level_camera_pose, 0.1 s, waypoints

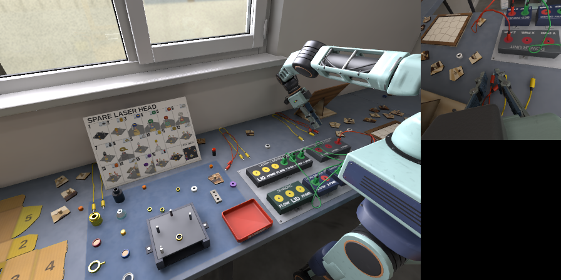R 504 538 892, 54 72 -45, -65 1 -76, 24. Base. Camera 587, -2 57 82, 100 4 0
R626635473554572455435501424024 B500500500

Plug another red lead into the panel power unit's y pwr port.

R626637474552572454433501426024
